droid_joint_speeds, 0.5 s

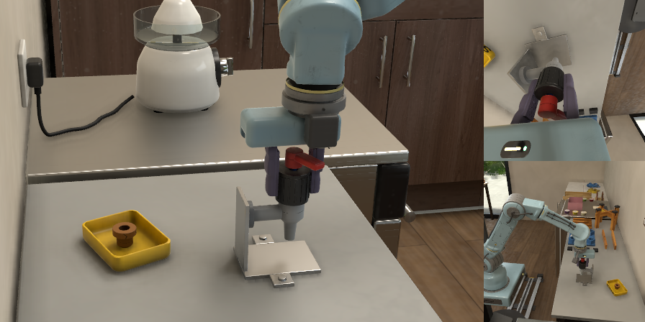R joints 17 27 23 96 -31 70 -100, 567 -5 103, 0 0 -100, -100 -1 0, 37. Torso joints 417. Camera 820 789 495, -20 -89 -41, -98 20 3

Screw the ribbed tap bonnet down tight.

[-0.38, 0.01, -0.45, -0.08, 0.22, 0.03, 1.86, 0.99, 0.000]
